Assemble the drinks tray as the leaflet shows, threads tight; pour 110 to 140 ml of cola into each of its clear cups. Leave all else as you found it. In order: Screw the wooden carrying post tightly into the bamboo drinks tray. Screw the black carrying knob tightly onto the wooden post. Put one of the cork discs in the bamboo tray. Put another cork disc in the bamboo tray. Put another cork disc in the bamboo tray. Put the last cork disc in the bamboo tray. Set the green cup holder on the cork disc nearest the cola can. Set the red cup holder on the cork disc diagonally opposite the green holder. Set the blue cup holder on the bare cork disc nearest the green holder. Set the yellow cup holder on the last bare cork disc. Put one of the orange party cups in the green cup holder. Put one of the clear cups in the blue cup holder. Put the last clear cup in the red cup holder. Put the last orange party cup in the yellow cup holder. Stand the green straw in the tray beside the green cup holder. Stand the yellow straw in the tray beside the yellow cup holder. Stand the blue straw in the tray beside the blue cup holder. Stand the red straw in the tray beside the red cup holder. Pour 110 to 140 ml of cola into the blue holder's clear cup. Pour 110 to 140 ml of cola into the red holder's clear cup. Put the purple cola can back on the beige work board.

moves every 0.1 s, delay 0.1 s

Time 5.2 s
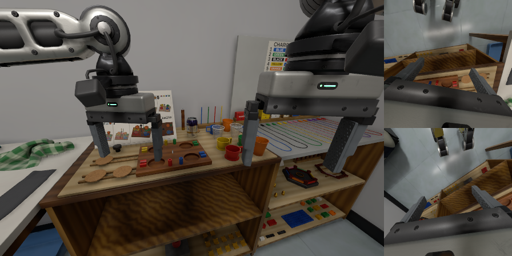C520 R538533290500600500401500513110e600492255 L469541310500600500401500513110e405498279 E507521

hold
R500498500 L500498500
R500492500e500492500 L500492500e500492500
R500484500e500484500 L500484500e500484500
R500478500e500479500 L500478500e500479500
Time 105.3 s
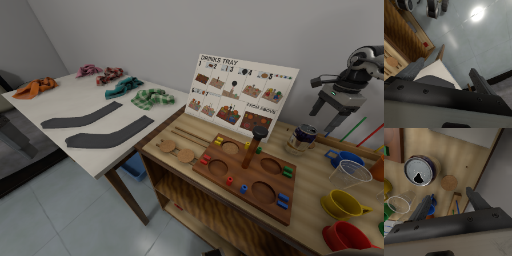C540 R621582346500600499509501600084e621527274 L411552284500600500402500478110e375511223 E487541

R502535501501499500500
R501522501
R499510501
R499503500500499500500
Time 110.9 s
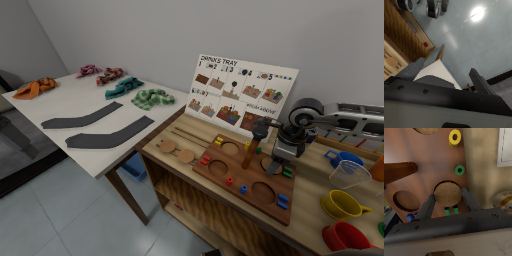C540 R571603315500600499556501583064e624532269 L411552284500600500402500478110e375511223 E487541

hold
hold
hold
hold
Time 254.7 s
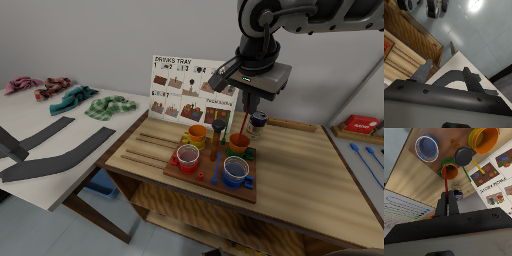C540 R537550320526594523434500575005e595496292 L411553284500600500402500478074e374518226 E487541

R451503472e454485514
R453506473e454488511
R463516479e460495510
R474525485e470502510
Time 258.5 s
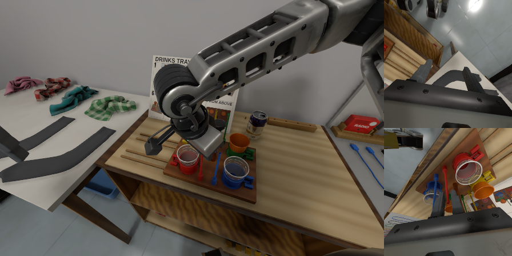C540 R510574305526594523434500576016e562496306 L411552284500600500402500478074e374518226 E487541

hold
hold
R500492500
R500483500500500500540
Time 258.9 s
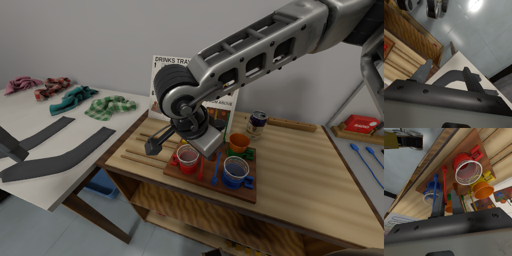C540 R510574305526594523434500576016e562496306 L411552284500600500402500478074e374518226 E487541

R501473500500501499540e505485491
R502466503501502499540
R508469510502503498534
R517479519502505497500
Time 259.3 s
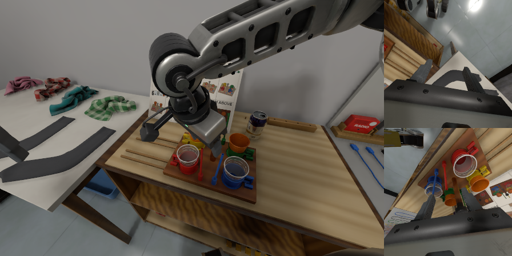C540 R511563306527594523436500576065e565491302 L411553284500600500402500478074e374518226 E487541

R526492530503509496500
R533501539504512494500
R537505543504515493500e513506501
R539505544505516492500
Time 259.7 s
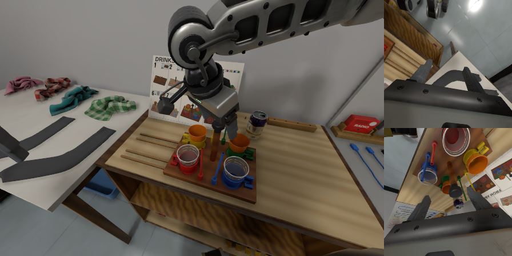C540 R521558318535591523446500584089e572492301 L411552284500600500402500478074e374518226 E487541

R539505544505517491500
R539505544504518490500
R539506544503518490500
R539509542503517490500
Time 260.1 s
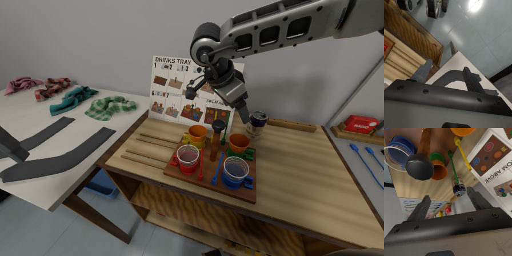C540 R538560337552584517469500595089e575495303 L411553284500600500402500478074e374518226 E487541

R536517539502516490500
R531527535502514491500
R522537526501512492500
R514541515501510494500
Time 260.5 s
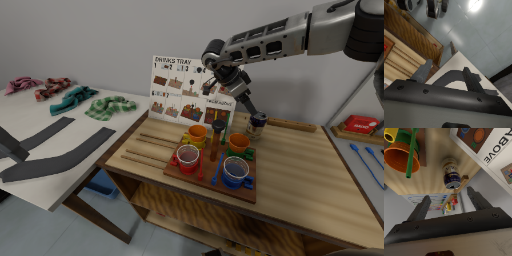C540 R554567354566575504494501600089e571504308 L411553284500600500402500478074e374518226 E487541

R506534507501506496500
R501522502501502498500
R500511500501501499500
Re496499500
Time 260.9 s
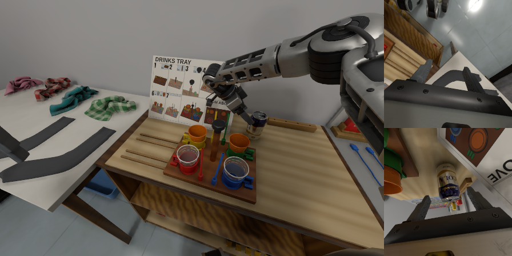C540 R558581358571571497504500600089e565514312 L411553284500600500402500478074e374518226 E487541

hold
hold
hold
hold
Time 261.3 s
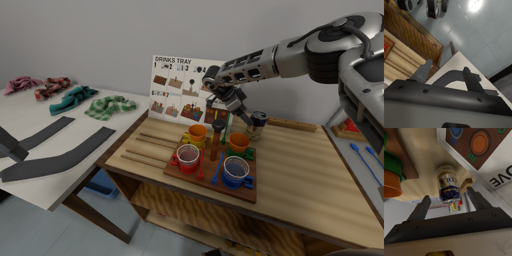C540 R558582358571571497505500600089e564513312 L411552284500600500402500478074e374518226 E487541

R504505500
R510510500
R517517499
R521522499e518515500
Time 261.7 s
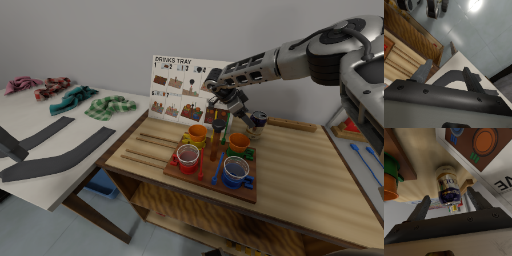C540 R561585358571571497505499600089e566514312 L411552284500600500402500478074e374518226 E487541

R522523499e519518500
R521520499e517516499
R515515499e513514499
R510510500e508509499
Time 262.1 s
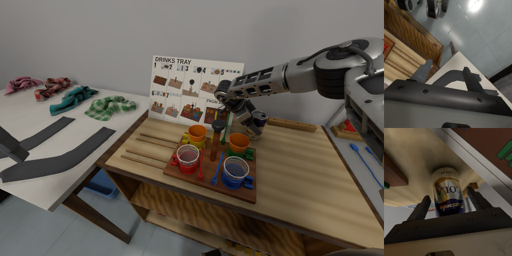C540 R570594357571571497505500600089e573521312 L411553284500600500402500478074e374518226 E487541

R505505500e505505499
Re501501500
hold
R500500500500500500493
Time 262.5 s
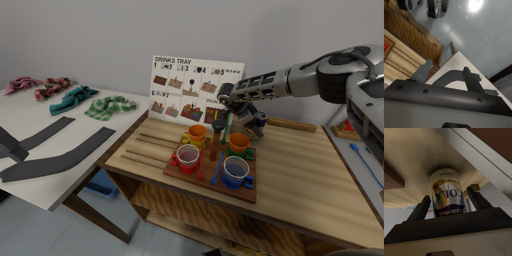C540 R572596357571571497505500600089e575523311 L411552284500600500402500478074e374518226 E487541

R500500500
hold
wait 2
R500500500500500500493
hold
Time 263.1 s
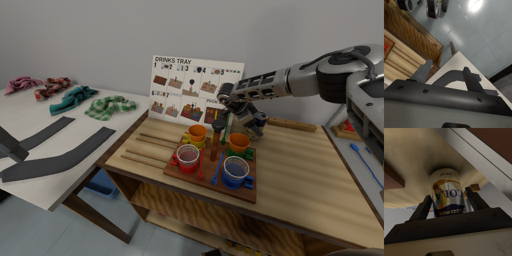C540 R572596357571571497505500600082e575523311 L411553284500600500402500478074e374518226 E487541

R500500500500500500493
hold
R500500500500500500493
hold
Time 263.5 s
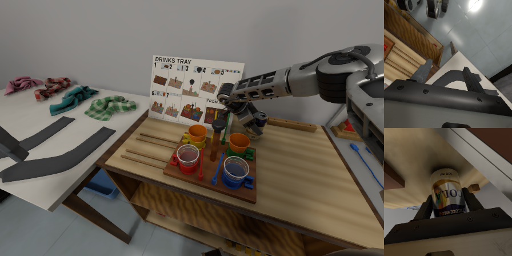C540 R572596357571571497505500600068e575523311 L411553284500600500402500478074e374518226 E487541

R500500500500500500493
hold
hold
hold
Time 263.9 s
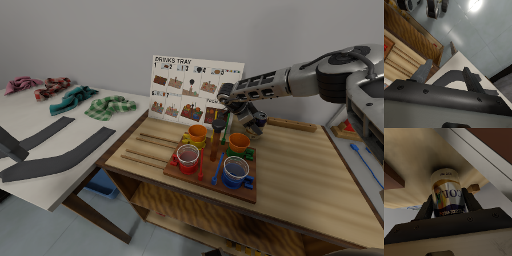C540 R572596357571571497505500600064e575523311 L411553284500600500402500478074e374518226 E487541

hold
hold
hold
hold
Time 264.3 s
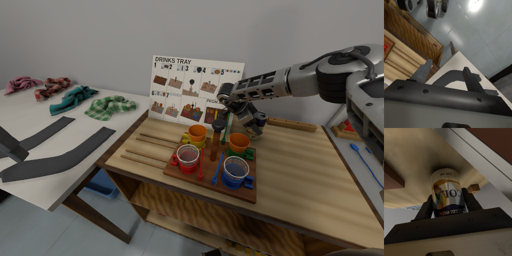C540 R572596357571571497505500600064e575523311 L411553284500600500402500478074e374518226 E487541

hold
R500494500
R500487499500501500500
R500479497500507501500
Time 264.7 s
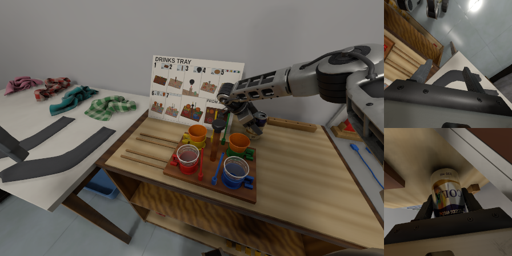C540 R572596357571571497505500600064e575523311 L411553284500600500402500478074e374518226 E487541

R500474494500514501500
R501471487501522501500
R501472478502529502500
R502479472502533502500
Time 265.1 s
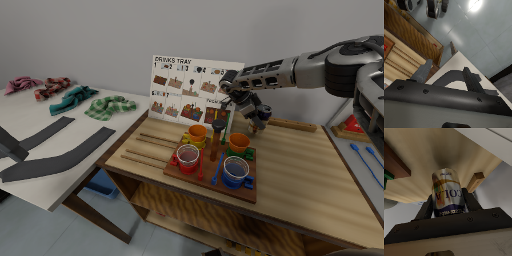C540 R572585354567572483525499597064e577519310 L411553284500600500402500478074e374518226 E487541

R503486469502534502500
R502491469502533502500
R501494469502533502500
R500495471502534501500
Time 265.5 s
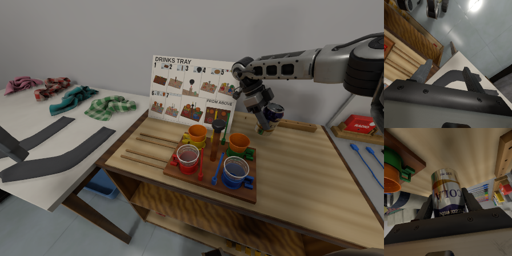C540 R573579341549575456568498573064e584518307 L411552284500600500402500478074e374518226 E487541

R498495472502534501500
R495495473503534500500e528498482
R492495474503534500500e528497480
R489495475503534500500e528498478
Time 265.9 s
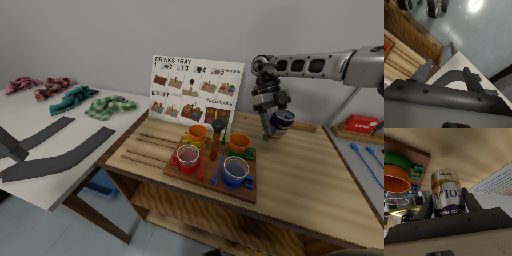C540 R572577329521578441595497530064e596518301 L411552284500600500402500478074e374518226 E487541

R486495477503534499500
R483494478502534499500
R480494480502534499500
R478494482503534499500
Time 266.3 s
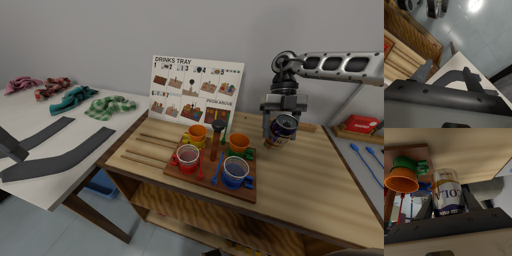C540 R567574319491581442598495479064e609518290 L411553284500600500402500478074e374518226 E487541

R475494483502534498500
R473494483502534498500
R472494484501532498500
R473494484501528498500
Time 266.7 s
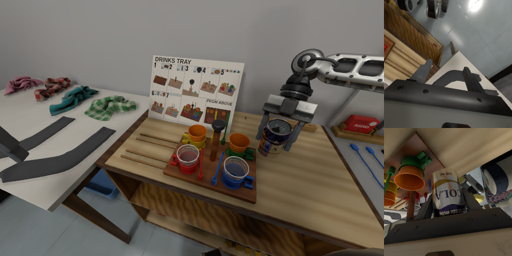C540 R556572311467584456574494433064e618521278 L411553284500600500402500478074e374518226 E487541

R475494486501523498500
R481495489501516499500
R488497493500509500500
R495498497500504500500
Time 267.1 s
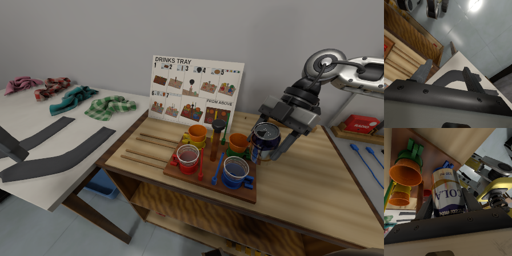C540 R546570305457585471547494412064e622524271 L411553284500600500402500478074e374518226 E487541

hold
hold
hold
hold
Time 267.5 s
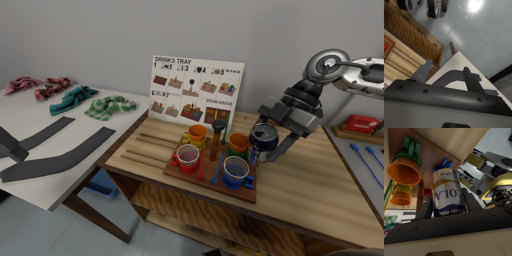C540 R545570304456585473544494410064e622524271 L411553284500600500402500478074e374518226 E487541

hold
hold
hold
hold
